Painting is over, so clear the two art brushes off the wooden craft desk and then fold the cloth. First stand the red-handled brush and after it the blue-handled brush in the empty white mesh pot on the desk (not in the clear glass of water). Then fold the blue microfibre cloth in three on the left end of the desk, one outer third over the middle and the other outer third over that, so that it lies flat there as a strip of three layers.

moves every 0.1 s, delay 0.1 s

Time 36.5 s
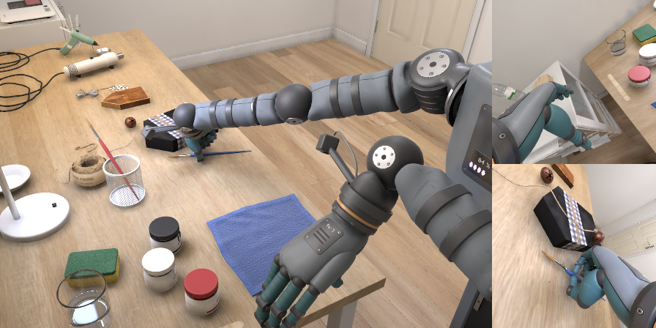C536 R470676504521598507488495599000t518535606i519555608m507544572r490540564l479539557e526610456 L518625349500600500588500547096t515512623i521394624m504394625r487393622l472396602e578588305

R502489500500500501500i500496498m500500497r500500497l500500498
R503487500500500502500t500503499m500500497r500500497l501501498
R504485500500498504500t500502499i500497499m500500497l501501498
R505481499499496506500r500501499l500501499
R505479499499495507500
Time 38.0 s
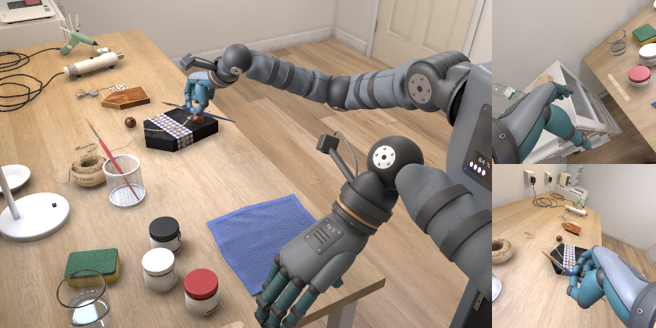C536 R465636494465593492454491589000t518535606i519555608m507544568r490542560l479540554e556620483 L518625348500600500588500547096t515512623i521394624m504394625r487393622l472396602e578588305

R482480468492488513500
R482481467492489513500i501497498
R482482466492489513500m500500499
R481481467492489514500
R481481467492489514500r500500499e493503493
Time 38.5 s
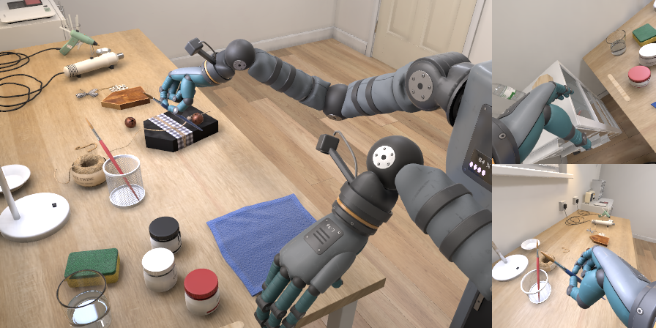C536 R453625475448579468438490578000t518535606i519555608m507544567r490542560l479540554e553623479 L518625348500600500588500547096t515512623i521394624m504394625r487393622l472396602e578588305

R481481467492488513500t501503499i501496498
R481482467492488513500t501504499m500500499l500500499
R482482467493489514500m500500498r500501498
R482482467492489514500i500495497l500501499
R482483470492489513500t500504498l500501499
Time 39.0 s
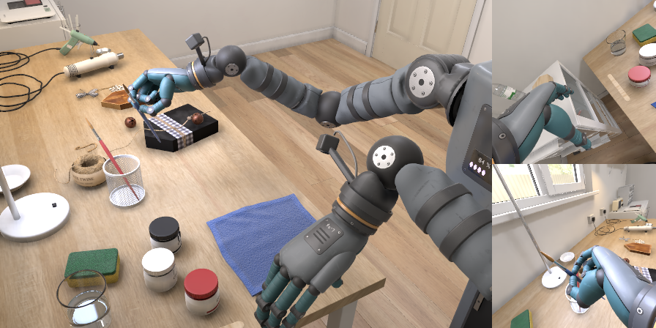C536 R441614455440558445425484564000t518536606i519555608m507544566r490542558l478541553e547624474 L518625348500600500588500547096t515512623i521394624m504394625r487393622l472396602e578588305

R482486474492489513500r500500499
R481494483492488512500
R480503495491488511500
R486504502493492508500
R496501503
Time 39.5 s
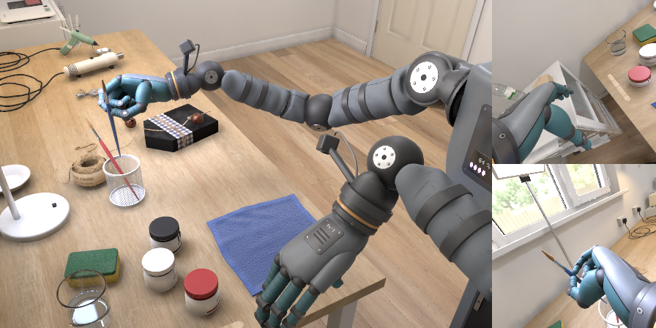C536 R431611447444536426417477551000t518535606i519555608m507544565r490542558l478541553e542622470 L518625349500600500588500547096t515512623i521394624m504394625r487393622l472396602e578588305

Rt500503499i501496498m500501499
Rt500502499i500497498m500501500
Rm500500501r500500501l501499501
Rm500499502r500499502
Rt500503499m500499502l501499502
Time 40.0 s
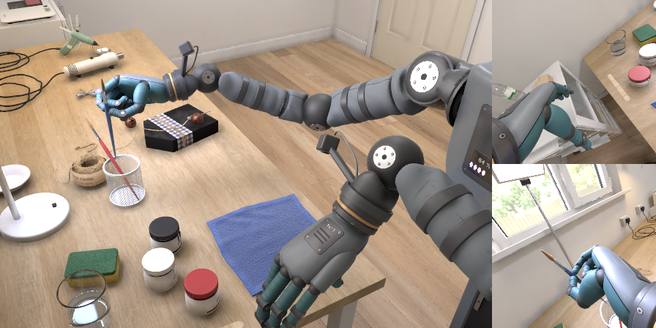C536 R431611448444535425417476551000t518535606i519555608m507544566r490542559l478541553e542622470 L518625348500600500588500547096t515512623i521394624m504394625r487393622l472396602e578588305

Rm500500502
hold
hold
R502513500499500500500
R501527501
R500532502499500501500
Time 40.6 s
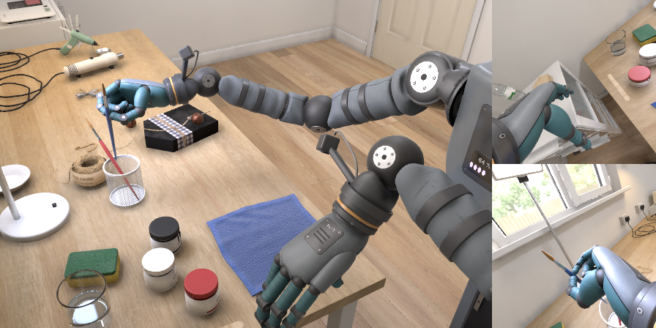C536 R430617448444535425417477551000t518535607i519555608m507544568r490541560l479540555e542625468 L518625348500600500588500547096t515512623i521394624m504394625r487393622l472396602e578588305

R500530502
R501531501
R501530501
R501526501
R501522501
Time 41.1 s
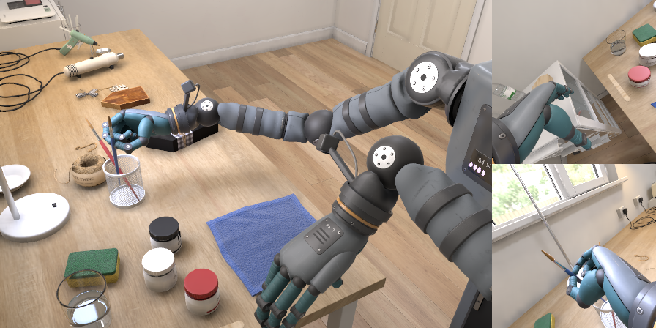C536 R430634449443534425418477552000t518535607i519555608m507544568r490541560l479540555e543630462 L518625348500600500588500547096t515512623i521394624m504394625r487393622l472396602e578588305

R501516501
R502511500t500502499i500498499
R502504500t500501500i500499500
R502500499t500499500i500501500
Rt500498500i500501500
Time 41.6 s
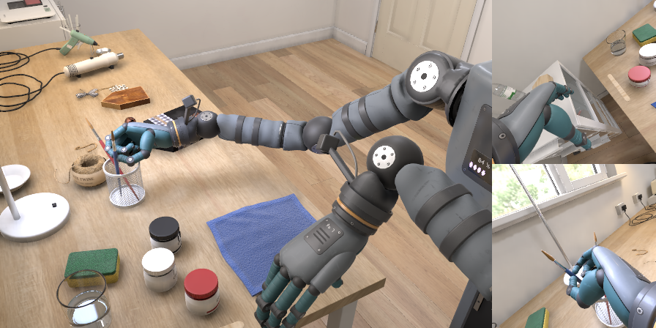C536 R430640450443534425418476552000t518535607i519555609m507544568r490541560l479540555e542631459 L518625348500600500588500547096t515512623i521394624m504394625r487393622l472396602e578588305

Rt500498500i500502500
Rt500497500i500503500
Rt500495500i499507499m500500502r500500502l500500502
Rt500497500m500500504l500499502
Rt500499500m500500505r500500503l500499504
